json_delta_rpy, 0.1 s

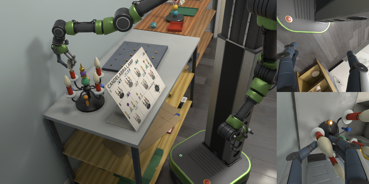R 655 -583 1020, -19 19 -96, -65 71 27, 26, tips 0 -21 145, 12 22 146, -12 22 146. L 20 222 665, -39 0 -92, -92 0 39, 126, tips 0 75 145, 12 -74 147, -12 -74 147. Base. Camera 943 753 1810, -38 -69 -62, -84 53 -7

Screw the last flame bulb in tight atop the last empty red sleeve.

{"right": {"position": {"x": -0.8, "y": -0.3, "z": -0.1}, "rotation": {"roll": 0.0, "pitch": 0.0, "yaw": -11.3}, "grip": 0.09}}
